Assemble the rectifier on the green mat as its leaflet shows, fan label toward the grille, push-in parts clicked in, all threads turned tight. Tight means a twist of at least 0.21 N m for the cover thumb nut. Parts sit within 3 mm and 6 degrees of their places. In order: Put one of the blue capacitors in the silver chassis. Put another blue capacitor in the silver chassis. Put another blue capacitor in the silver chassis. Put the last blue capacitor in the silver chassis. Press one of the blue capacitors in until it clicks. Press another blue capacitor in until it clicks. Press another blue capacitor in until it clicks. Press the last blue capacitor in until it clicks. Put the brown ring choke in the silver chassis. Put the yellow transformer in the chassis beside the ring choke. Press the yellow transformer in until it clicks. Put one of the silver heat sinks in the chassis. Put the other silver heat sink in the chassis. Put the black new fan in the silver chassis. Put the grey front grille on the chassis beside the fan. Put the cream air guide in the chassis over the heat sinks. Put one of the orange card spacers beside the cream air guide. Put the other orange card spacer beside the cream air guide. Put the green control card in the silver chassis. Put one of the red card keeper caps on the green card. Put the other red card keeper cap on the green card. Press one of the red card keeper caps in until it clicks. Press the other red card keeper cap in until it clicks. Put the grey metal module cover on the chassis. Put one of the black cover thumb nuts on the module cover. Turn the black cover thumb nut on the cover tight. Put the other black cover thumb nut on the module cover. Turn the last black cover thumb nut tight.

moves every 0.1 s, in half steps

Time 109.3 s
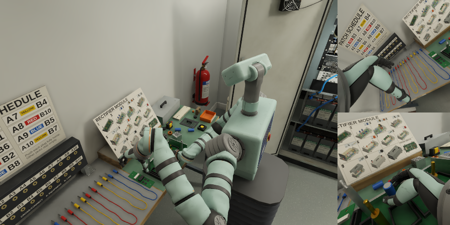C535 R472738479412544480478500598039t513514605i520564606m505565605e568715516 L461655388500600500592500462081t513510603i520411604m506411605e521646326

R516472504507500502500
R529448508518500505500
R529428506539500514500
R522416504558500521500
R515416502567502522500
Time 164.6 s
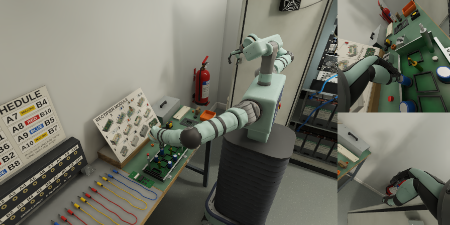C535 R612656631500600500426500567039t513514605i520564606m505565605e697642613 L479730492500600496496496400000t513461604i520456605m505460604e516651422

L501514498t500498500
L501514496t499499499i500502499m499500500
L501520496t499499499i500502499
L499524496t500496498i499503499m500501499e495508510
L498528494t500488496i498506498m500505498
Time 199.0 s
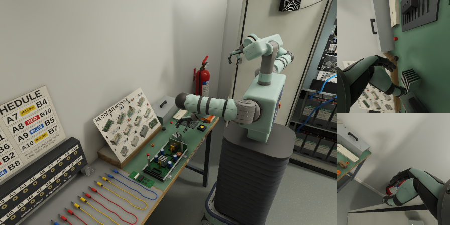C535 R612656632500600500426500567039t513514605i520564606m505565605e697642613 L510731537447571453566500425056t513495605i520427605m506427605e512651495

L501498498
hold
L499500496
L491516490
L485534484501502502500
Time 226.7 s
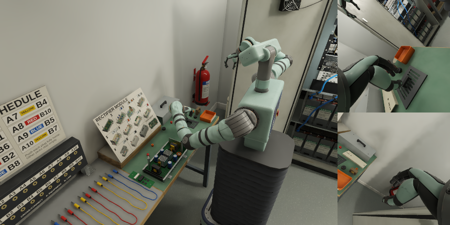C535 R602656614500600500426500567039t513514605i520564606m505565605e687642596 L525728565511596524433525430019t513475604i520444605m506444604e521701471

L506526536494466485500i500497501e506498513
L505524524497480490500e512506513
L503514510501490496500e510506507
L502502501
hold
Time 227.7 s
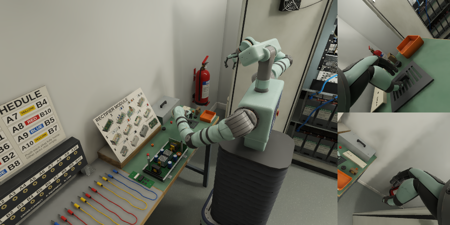C535 R602656614500600500426500567039t513514605i520564606m505565605e687642596 L527740573515596523449528419027t513480604i520441606m506441605e526703475

L502516499
hold
hold
hold
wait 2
Lt500496500i500506500m500505500
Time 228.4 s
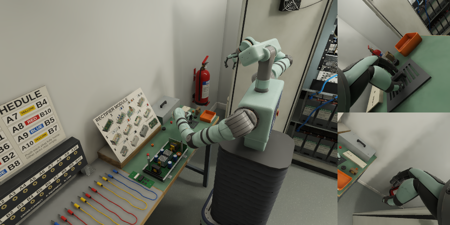C535 R602656614500600500426500567039t513514605i520564606m505565605e687642596 L527743573515596523449528418026t513480604i520441606m506441605e527703475

hold
Lt500496500i500506499m500505500
Lt500497500i500506499m500505500
Lt500497500i500505500m500505500
Lt500497500m500505500
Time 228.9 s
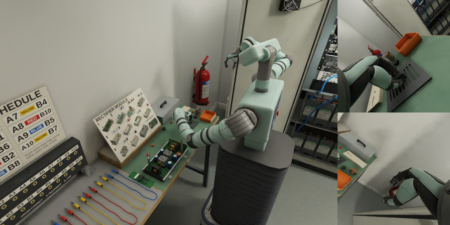C535 R602656614500600500426500567039t513514605i520564606m505565605e687642596 L527743573515596523449528418012t513475604i520450605m506449605e527703475

Lt500497500i500504500m500505500
Lt500501500i500505500m500505500
Lt500497499i500502499m500501499
Lt501489497i499504498m499503498
Lt502481494i498506497m499506496
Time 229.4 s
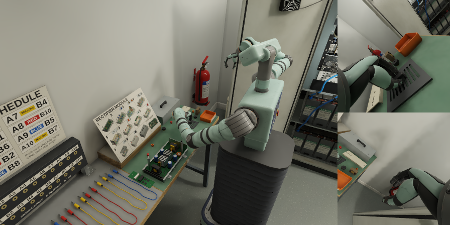C535 R602656614500600500426500567039t513514605i520564606m505565605e687642596 L527743573515596523449528418009t513473604i520452605m505452605e526703475

Lt502481493i498508497m499507496
Li498509497m499509496
Lt501483494i499510496
Lm500509496
hold
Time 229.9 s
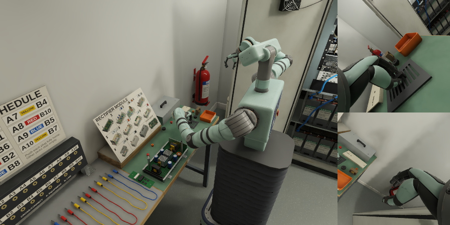C535 R602656614500600500426500567039t513514605i520564606m505565605e687642596 L527743573515596523449528418007t513472604i521452605m505452605e526703475

hold
Lt502483494
hold
hold
hold
Lt501483494
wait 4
L501468498
L501434496500498500500
L495404489493492496500
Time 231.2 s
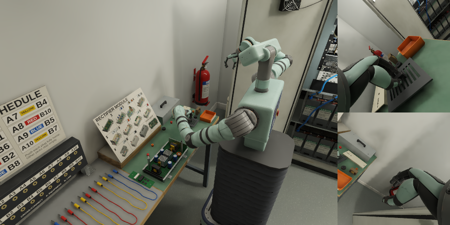C535 R602656614500600500426500567039t513514605i520564606m505565605e687642596 L527738573514596523449527418007t513472604i521453605m506452605e524702474

L491384482485482490500
L488376474481474485500
L485376471478470481500
L482376468474464481500
L479380464470460477500
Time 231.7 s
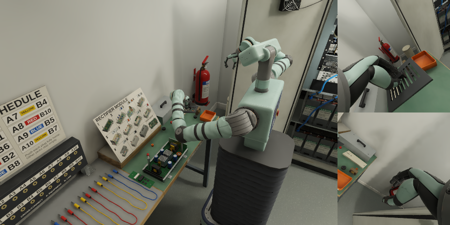C535 R602656614500600500426500567039t513514605i520564606m505565605e687642596 L524703566523597509475515404007t513472604i521453605m506453605e509686470

L473390450469458474500
L463406432467454472500
L451434410466450470500
L443460396466450468500
L441482390465448464500
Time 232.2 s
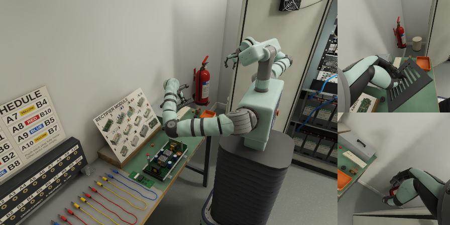C535 R602656614500600500426500567039t513514605i520564606m505565605e687642596 L514682546547588497520486403007t513472604i521453605m506453605e498666454

L440496388465446464500e489470403
L440502388467446464500
L443502390468446463500
L442502388468446461500
L442502388470446461500
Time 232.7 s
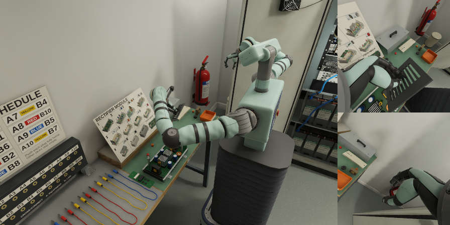C535 R602656614500600500426500567039t513514605i520564606m505565605e687642595 L500682519572569503550451429007t513473604i521453605m506453605e498657427

L440502386472444462500
L441504382474444462500
L443502381477444463500
L443502381479446462500
L442504379481448464500
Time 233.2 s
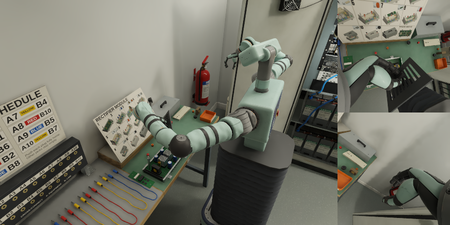C535 R602656614500600500426500567039t513514605i520564606m505565605e687642595 L483682485584541536551417477007t513472604i521453605m506453605e506647406

L444510381484450467500e530500454
L448528386485452469500e524544462
L453548395488454472500e524568468
L462578411490456474500e519562478
L471598427491460476500e515548487
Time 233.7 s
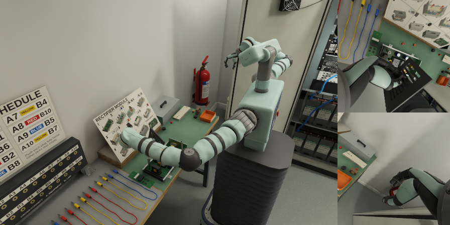C535 R602656614500600500426500567039t513514605i520564606m505565605e687642596 L470692457569525568528404506007t513472604i521453605m506453605e513657396

L479612444492464479500
L485616456494466485500
L490608467497474488500
L494596479498484492500e505566517
L497576488497492497500
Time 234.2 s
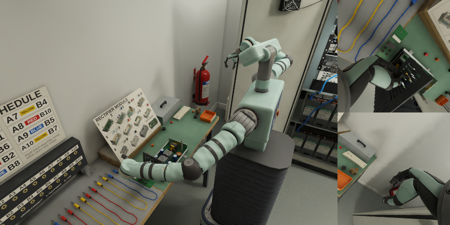C535 R602656614500600500426500567039t513514605i520564606m505565605e687642596 L465721447553519583511402515007t513472604i521453605m506453605e515672397

L501554496
L504528499
hold
hold
hold
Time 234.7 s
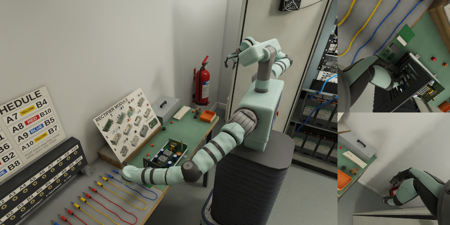C535 R602656614500600500426500567039t513514605i520564606m505565605e687642596 L465729447552519583510402516007t513472604i521453605m506453605e515676399

hold
hold
L502496501
hold
hold
L502496499
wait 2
